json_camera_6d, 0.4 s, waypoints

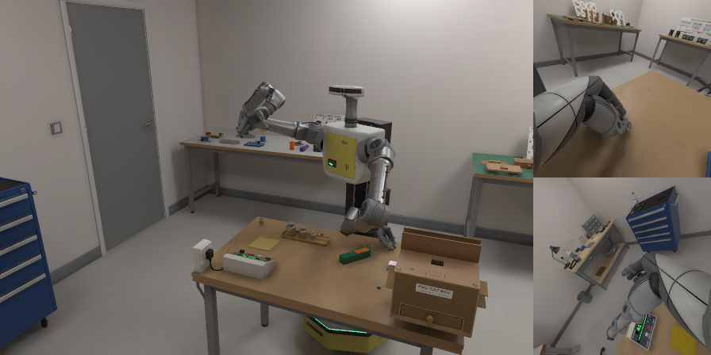R -59 -218 1768, 1 72 -70, -96 20 18, 104, tips 9 -10 133, 25 112 135, 7 113 135, -11 113 131. L 613 340 1937, 40 86 -31, -82 19 -54, 5, tips 16 -37 134, 17 -68 135, 7 -47 80, -11 -44 71. Base. Camera 962, -1 -95 -32
{"right": {"position": [-0.059, -0.218, 1.768], "rotation": [-0.270, -0.670, -0.692, -0.963, 0.198, 0.185], "gripper": 0.104, "thumb": [0.009, -0.010, 0.133], "index": [0.025, 0.112, 0.135], "middle": [0.007, 0.113, 0.135], "ring": [-0.011, 0.113, 0.131]}, "left": {"position": [0.613, 0.340, 1.937], "rotation": [0.402, -0.471, -0.785, -0.822, 0.193, -0.536], "gripper": 0.005, "thumb": [0.016, -0.037, 0.134], "index": [0.017, -0.068, 0.135], "middle": [0.007, -0.047, 0.080], "ring": [-0.011, -0.044, 0.071]}, "base": [0.000, 0.000, 0.000]}

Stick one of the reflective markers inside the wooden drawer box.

{"right": {"position": [-0.059, -0.218, 1.768], "rotation": [-0.270, -0.671, -0.691, -0.963, 0.198, 0.185], "gripper": 0.104, "thumb": [0.009, -0.010, 0.133], "index": [0.025, 0.112, 0.135], "middle": [0.007, 0.113, 0.135], "ring": [-0.011, 0.113, 0.131]}, "left": {"position": [0.613, 0.340, 1.937], "rotation": [0.402, -0.471, -0.785, -0.822, 0.193, -0.536], "gripper": 0.000, "thumb": [0.017, -0.040, 0.134], "index": [0.017, -0.064, 0.136], "middle": [0.006, -0.047, 0.080], "ring": [-0.012, -0.043, 0.072]}, "base": [0.000, 0.000, 0.000]}
